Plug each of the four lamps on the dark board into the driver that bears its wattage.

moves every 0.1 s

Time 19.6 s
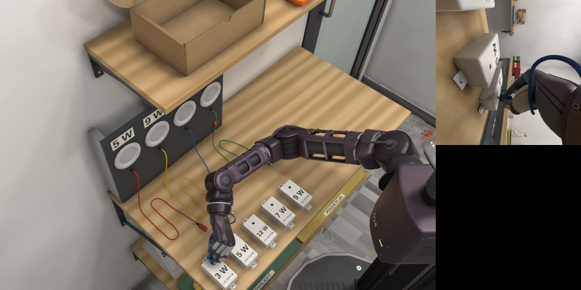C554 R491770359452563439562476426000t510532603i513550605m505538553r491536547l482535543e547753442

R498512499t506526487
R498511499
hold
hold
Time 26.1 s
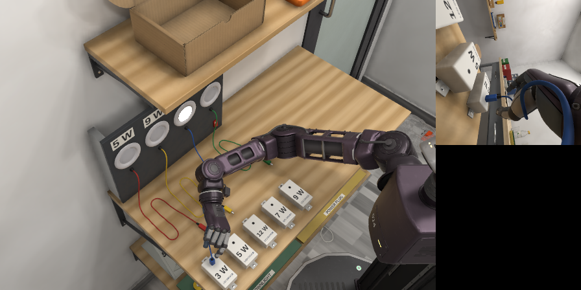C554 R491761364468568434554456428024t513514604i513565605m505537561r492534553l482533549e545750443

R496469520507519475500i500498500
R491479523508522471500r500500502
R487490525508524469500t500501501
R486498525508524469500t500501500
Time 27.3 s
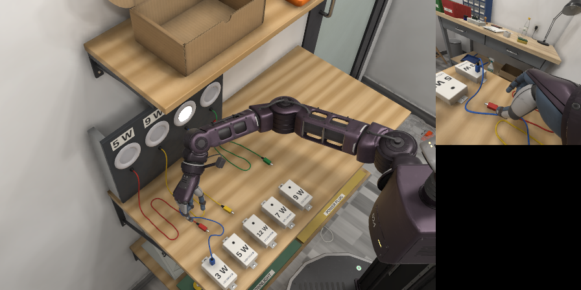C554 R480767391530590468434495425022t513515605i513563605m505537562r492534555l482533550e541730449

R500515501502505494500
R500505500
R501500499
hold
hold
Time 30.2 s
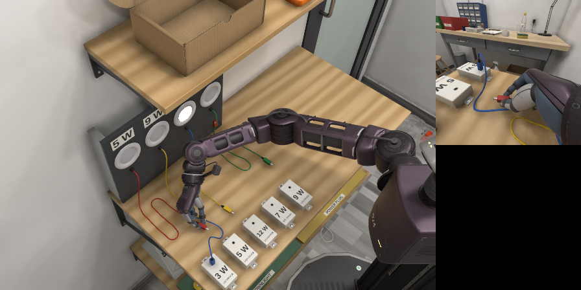C554 R483774387541581457434494425000t512531605i513550606m505537555r492534549l482533544e542737446

R510467494499484525500
R514472492499482529500
R517478490500481531500
R519481490500480532500
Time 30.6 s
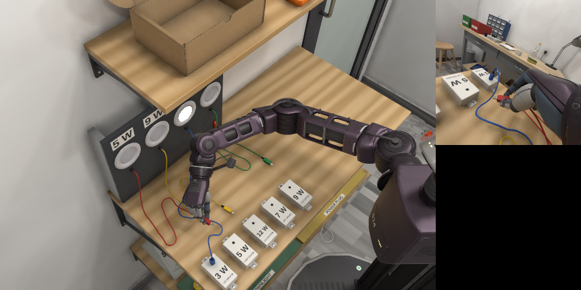C554 R487763385516592463461472412000t512531605i513550606m505537554r492535548l482533543e545734452

R520484489499480532500t503524490m500501499r500501499l500501500
R521488489499480532500e512505512
R522494488499480532500e512506511
R524497487500479532500e513507511
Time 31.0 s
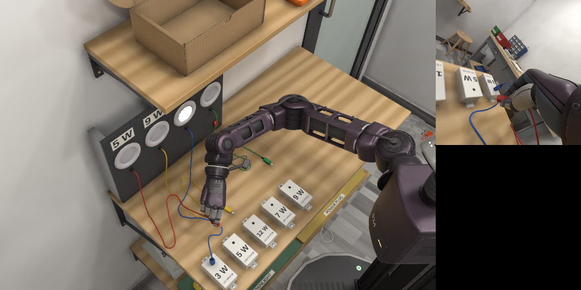C554 R494758381483591462503462408000t512531605i513550606m505538553r492536547l482534543e550736458

R524501487500480531500
R524504488499480531500
R522508489499481530500
R518512490500482528500
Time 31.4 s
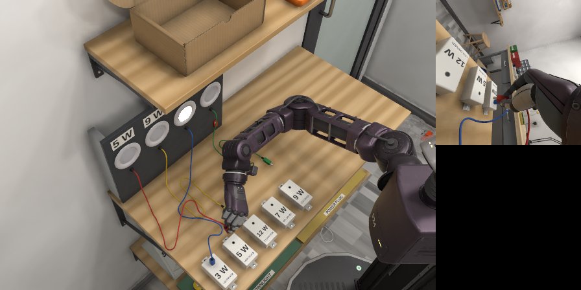C554 R503759376458577453543472415000t512531605i513550606m505538553r492536547l482534543e555741461

R514515492500485523500
R509517494500489517500
R505513497500493511500
R503507498
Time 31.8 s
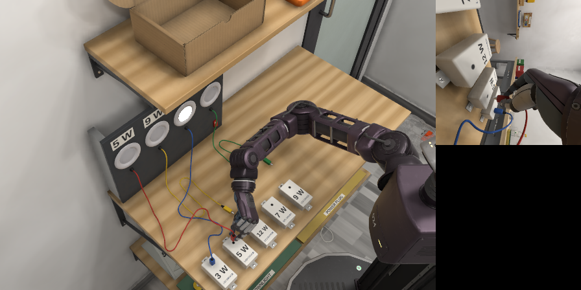C554 R506764374447564445563485423000t512531605i513550606m505538553r492536547l482534543e559747461

hold
hold
hold
R500501500
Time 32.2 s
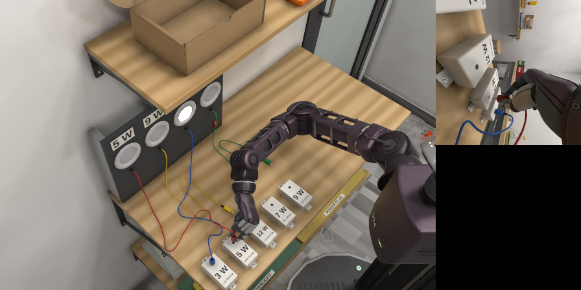C554 R506765374447564444564486424000t512531605i513550606m505538553r492536547l482534543e559747461

R500502500500500499500
R500503500500500498500
R501503499500500498500
R501505499500500498500
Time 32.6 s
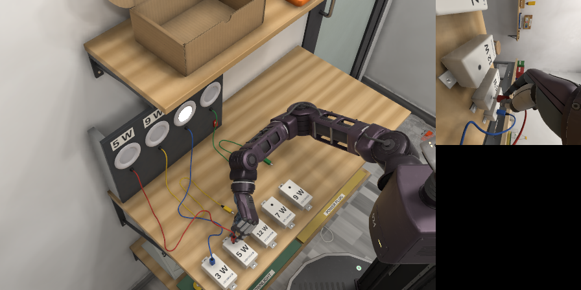C554 R506766374449565444563484424000t512531605i513550606m505538553r492536547l482534543e559748461

R500506500499500499500
R500504500
R501501499500500500500e500497501
hold
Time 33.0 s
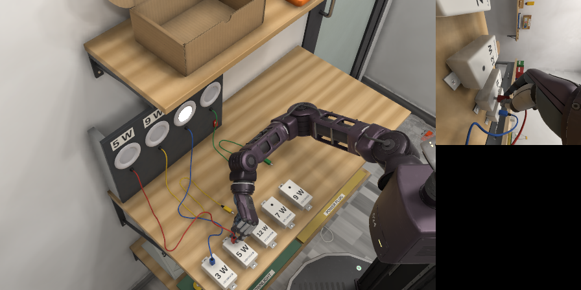C554 R507768374449565443563483424000t512531605i513550606m505538553r492536547l482534543e559748461

R500500499
hold
R500501499499500499500t505530485i506472485l500501499
R499503500496500497500t505531484i506471484
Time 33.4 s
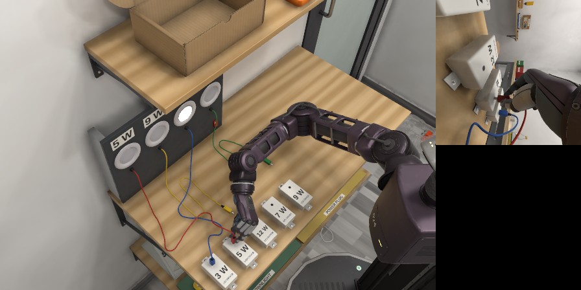C554 R506768374450565443563482424000t511531605i513549606m505538553r492536547l482535543e559748461

R499505500495500496500i506470484
R499506500494500495500t506531484
R499507500494500495500
R498508500494500495500
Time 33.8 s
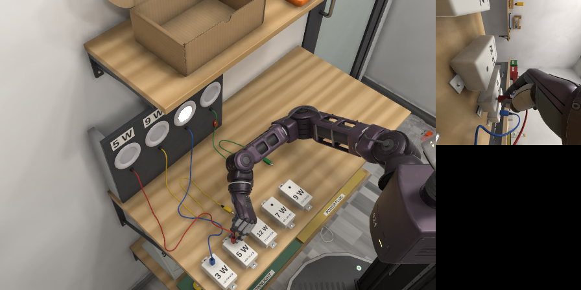C554 R506769374454563437561471427000t509533604i513550606m505538553r492536547l482535542e560751460

R498509500495500495500
R497509500496500496500
R497509500498500497500t511528486
R497510499
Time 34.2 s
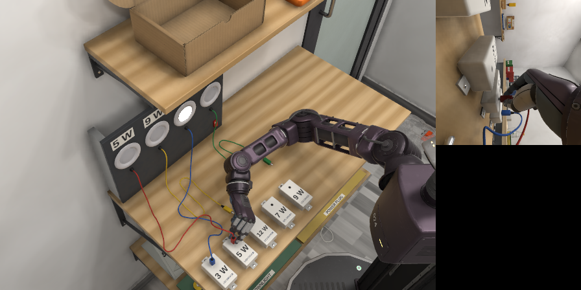C554 R506770375457561433560464428000t506535603i513551606m505538553r492536547l482535542e561754459

R497510499
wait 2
Rt513526487i506468483
hold
R498506499t511520491i504475489
R499504499t504507498i501491497
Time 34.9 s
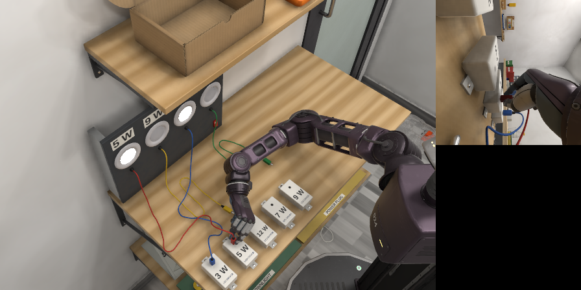C554 R506771375457561433560464429000t507535603i513552606m505538553r492536547l482535542e561754458

R499501499t500499500i500501500
R500500499500500500500t500497500i500503500
R501497499t500494500i500504499
R503489503500501499500t504481500i500513498m500498503r500500503l500499503
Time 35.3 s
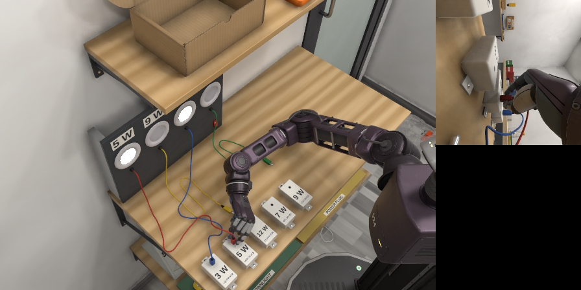C554 R506771375457561433560464428004t506531603i513556606m505538553r492536547l482535542e561754459

R506480508500502497500t505482501m500499503r500499503
R509469514501505493500t505487501i500506500m500499507r500498506l501498505
R510461520503508488500m500499506r500499503l500499502e509470523
R513462532504513480500i500497500m500500505r500500503l501498503e517462529
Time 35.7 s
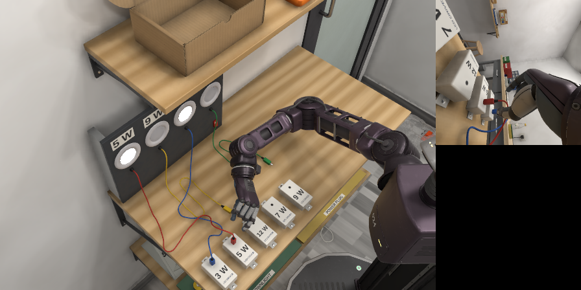C554 R509758382460569439548459422023t512515604i513565606m505536560r492534552l482533547e564746465

R515470544505518473500t501500500m500500503r500500502
R517482553506520470500
R518494556506520470500r500500502l500500501
R517501558506520470500
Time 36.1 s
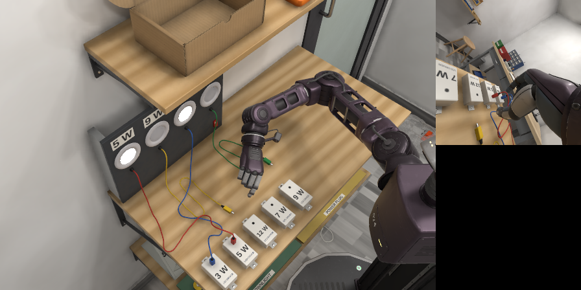C554 R516752405477586455506455411022t512515604i513563605m505536562r492534554l482532549e577732477

R517503558506521469500r500500501
R517503559506521469500l500501501
R517505559507520469500
R516510557507520469500
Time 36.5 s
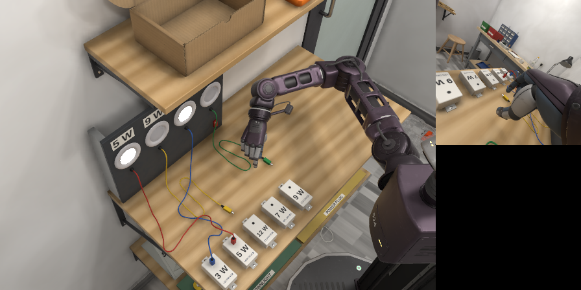C554 R524754430506594466462470412022t512515604i513563605m505536562r492534555l482533550e590722483

R515516554506520470500
R512527544506518473500
R509535531505515477500
R505535517504510484500
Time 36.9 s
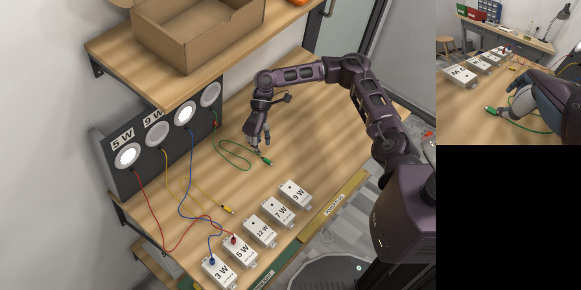C554 R529766447531589468436495424022t512515604i513563605m505536562r492534555l482533550e594720483

R502527508503505491500
R501515503502502496500
R500505500
R500501499
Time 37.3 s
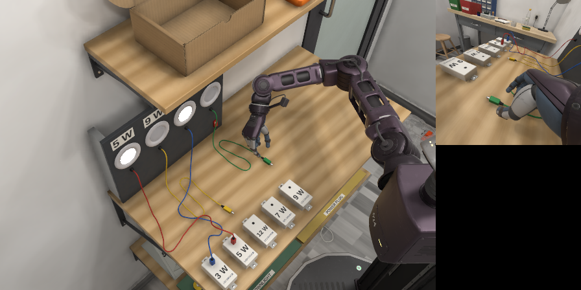C554 R530771449535588469433500426022t512515604i513563605m505536562r492534555l482533550e593722483

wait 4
R499499499
hold
hold
hold
R501502497498500499500t500505500i499496500
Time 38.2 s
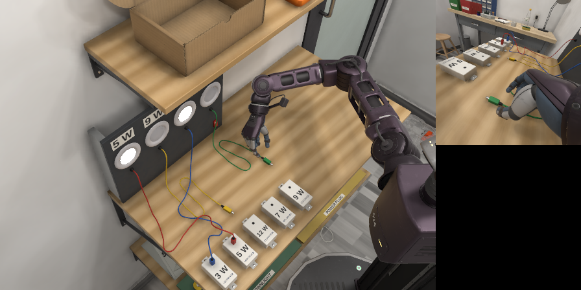C554 R529771449535588469433500426022t512515604i513563605m505536562r492534555l482533550e593722483

R502505496497500497500
R503509495495500495500i500496500
R504511495494500494500t500504500i500495500
R504513494494500493500t500504500
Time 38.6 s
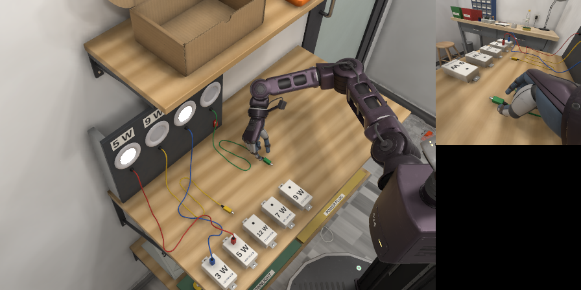C554 R531775447541583462433499426014t512521604i513558605m505536562r492534555l482533550e591725483

R504512494494500493500t500504500i500496500
R503510494495500494500t500504500i500495500
R502507496496500496500t500504500
R502504497t500504500i500495500
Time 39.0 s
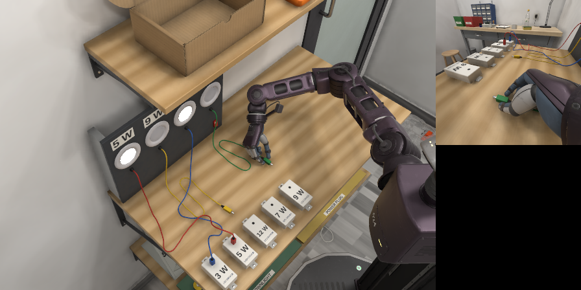C554 R532778445547577457433500426007t513525604i513553605m506536562r492534555l482533550e589728482

R501501498499500499500t500504500i501495500
Rt500504500i501495500
R500500499t500505500i501495500
Rt500504499i500496499
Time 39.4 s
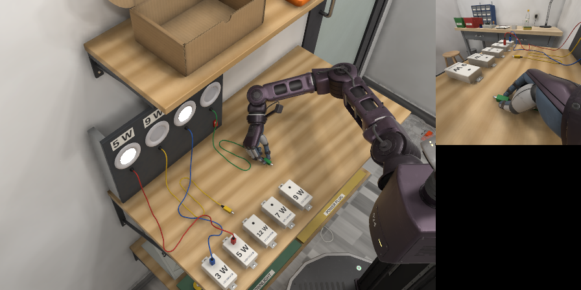C554 R532779445548576456433500426003t513528605i514549606m506536562r492534555l482533550e589728482

Rt500509497i501491497m500500499r500500499l500500499
Rt501514495i502486494m500500497r500500497l501500498
Rt501513495i502488495
Rt500507497i501493497m500500497l501500498
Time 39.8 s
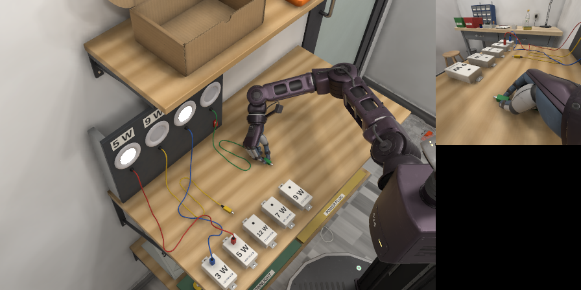C554 R532779445548576457433500426001t513529604i513548605m506536559r492534553l483533548e589728482

Rt500506498i501495498m500500497r500500498l500500498
Rr500500498l500500498
R500494499500499502500t500508498i501492497m500500497r500500498l500500498
R501484498501497505500r499500498l500500498
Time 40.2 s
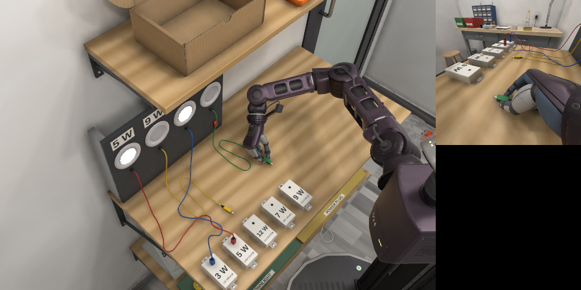C554 R532777445547577457434498425002t513528604i513548605m506537556r492534551l482533546e589728482

R502473495501493511500t501509497m500500497r499500498
R502465490501488518500r500500498l500501498
R503464483501484525500m500501498r500501498
R504469477501481530500
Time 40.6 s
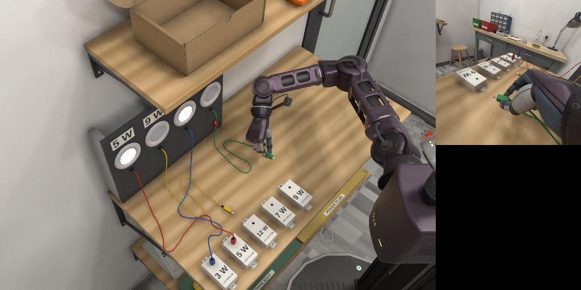C554 R533764440530589465451483414002t513529604i513549605m506537554r492534548l482534544e593722483

R504475472501479532500i502490497m500501499l500501499
R504481470501478532500t501512497i502488496r500501499
R504487468501478532500t501514496i502486495
R504493467500478532500t502516494i503484493r500501499
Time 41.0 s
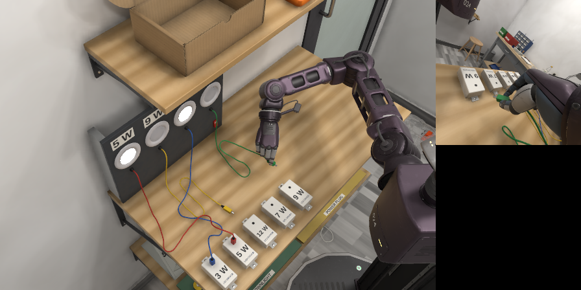C554 R533758428497596471491471405001t513529604i513548605m506538553r492535547l482535543e596718484

R505497466500478533500t502518493i503483492
R505499465501479533500t502519492i503481491
R505501465501479533500t503519492
R504503465501478533500i499481491
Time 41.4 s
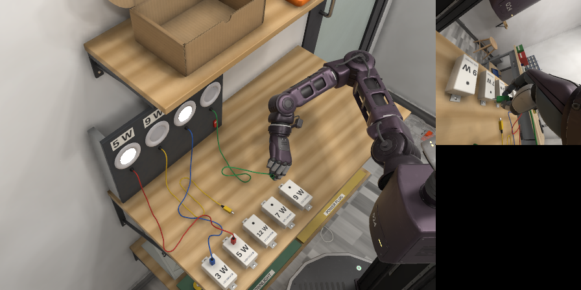C554 R534757415463586465533477408000t510530604i517548605m506538553r492536547l482535543e597718484

R504506467501479532500t507518493
R503511472501481529500
R503515479500484523500
R502518485500488517500t504517494i503485494
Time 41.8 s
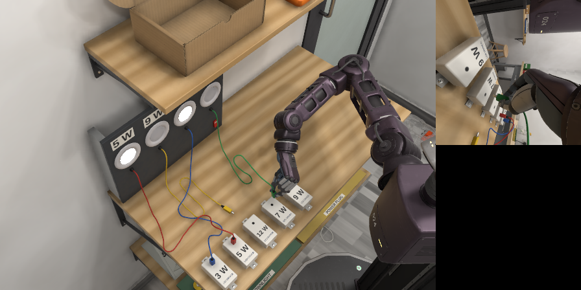C554 R535762404444568454560495420001t515529604i513548605m506538553r492536547l482535543e594722483

R501515491500493511500t501511497i501491497
R500508496501497505500t500509497i501493497
R500502498501499502500t499508497i500492497
R500500499
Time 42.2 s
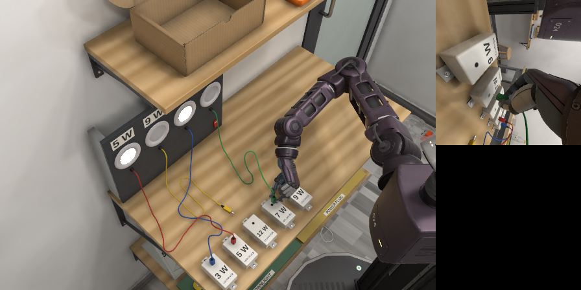C554 R535765402441564451564501423002t515529604i513549605m506538553r492536547l482535543e593724483

hold
hold
R500501499500500501500
R500503499501500503500
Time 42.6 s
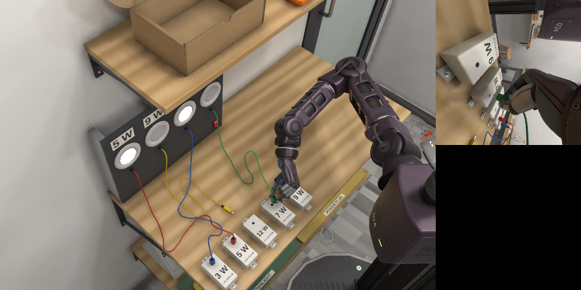C554 R535765402440564451564501423002t515529604i513549605m506538553r492536547l482535543e593724483

R500504499501500505500
R500504499501500505500
R500505499
R500506499499500500500
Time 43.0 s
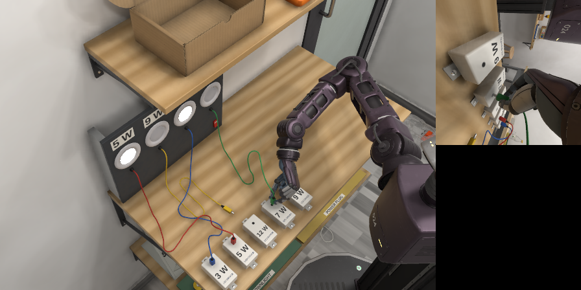C554 R535767403437561452564505423002t515529604i513549605m506538553r492536547l482535543e594723483

hold
hold
Rt500509497i502490496
Rt499508498i501491497
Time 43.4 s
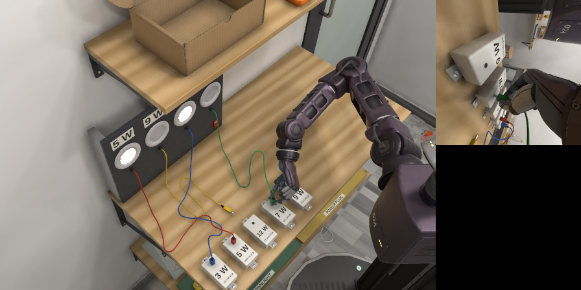C554 R535768403437561451564504423002t514529604i513549605m506538553r492536547l482535543e594724483

hold
hold
hold
hold
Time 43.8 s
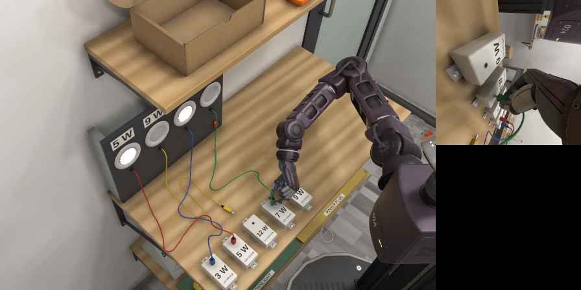C554 R535768403437561451564504423002t513529604i513549605m506538553r492536547l482535543e594724483

hold
hold
hold
hold
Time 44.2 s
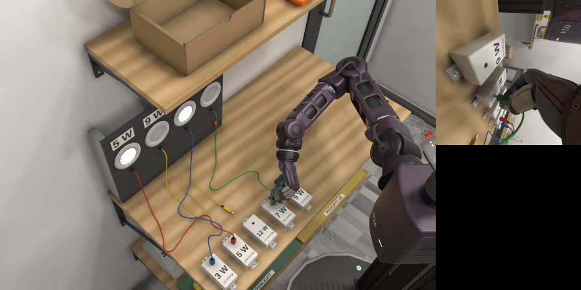C554 R535768403437561451564504423002t513529604i513549605m506538553r492536547l482535543e594724483

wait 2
R499501499499500499500t501511496i502488495
R499503500497500497500t501512496i503487495
R499504500495500496500
R499505500495500496500t501515495i502484494
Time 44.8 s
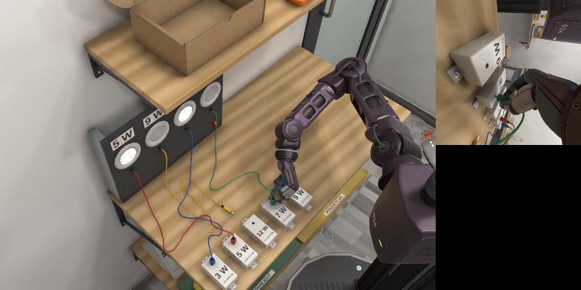C554 R535768403439561450564500423002t513529604i514548605m506538553r492536547l482535543e594724483

R498506500495500495500t502518493i502481492
R498507501494500495500t504521491i504479490
R498507501494500495500t505523490i505476488
R498508500495500496500t506525488i505474486
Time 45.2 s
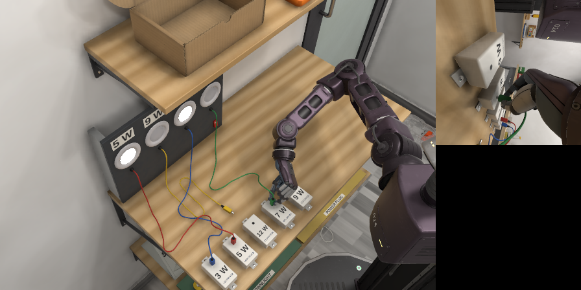C554 R535769403443560444563489424000t510530603i513549605m506538553r492536547l482535543e593726483

R497508500497500497500t507526488i506472485
R497509500
R497508500t509525488i506473485
hold
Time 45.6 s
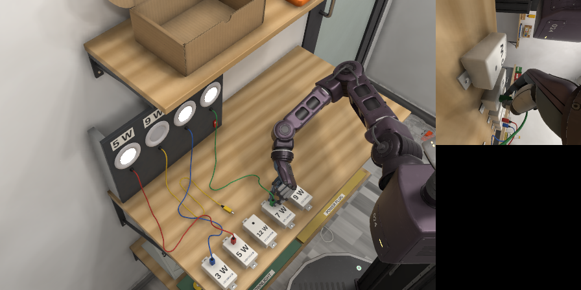C554 R535771403444559442563485424000t509532603i513549605m506538553r492536547l482535543e593727483

hold
hold
R499503500t505512496i503485494
R500501499t500499500i500499500
R500500499t500498500i500502500
